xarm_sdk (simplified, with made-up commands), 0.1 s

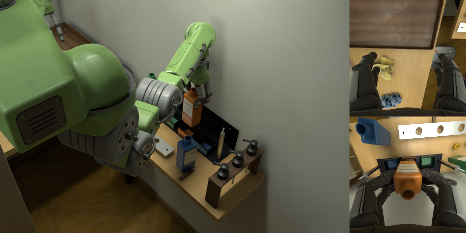R 593 24 201, -1 -1 -100, 6 100 -1, 50, tips 18 -33 146, 18 33 146, -18 33 146, -18 -33 146. L 382 614 262, 0 0 -100, 0 -100 0, 126, tips 18 74 147, 18 -74 147, -18 -74 147, -18 74 147. Base. Camera -161 -617 1089, 51 49 -71, 73 -69 5
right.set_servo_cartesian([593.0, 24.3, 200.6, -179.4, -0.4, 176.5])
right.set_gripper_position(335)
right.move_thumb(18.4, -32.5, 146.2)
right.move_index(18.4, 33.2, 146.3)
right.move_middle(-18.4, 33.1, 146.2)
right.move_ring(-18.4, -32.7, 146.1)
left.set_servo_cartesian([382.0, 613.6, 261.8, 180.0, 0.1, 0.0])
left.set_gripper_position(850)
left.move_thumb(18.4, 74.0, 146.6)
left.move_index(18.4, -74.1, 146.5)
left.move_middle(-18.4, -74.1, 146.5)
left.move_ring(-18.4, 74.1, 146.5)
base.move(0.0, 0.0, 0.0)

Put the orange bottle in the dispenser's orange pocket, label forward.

right.set_servo_cartesian([596.4, 29.9, 174.7, -180.0, 0.4, 179.5])
right.set_gripper_position(235)
right.move_thumb(18.4, -10.0, 138.9)
right.move_index(18.4, -0.1, 134.8)
right.move_middle(-18.4, -0.2, 134.8)
right.move_ring(-18.4, 0.1, 134.8)
left.set_servo_cartesian([381.3, 613.1, 262.0, 180.0, 0.1, 0.0])
